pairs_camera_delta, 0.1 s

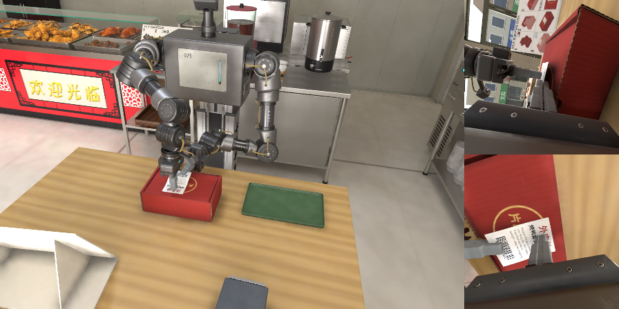R -208 112 1164, -4 85 52, -18 50 -84, 0. L -182 69 1232, -43 58 -69, -1 76 65, 0. Base. Camera 836, 4 -84 -54

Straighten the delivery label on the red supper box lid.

R: position x=+0 y=+5 z=+4 rotation rx=-0.1 ry=+0.0 rz=+0.0 | L: position x=+0 y=+0 z=+0 grip=-1 | base forward=+0 left=+0 turn_left=+0.0
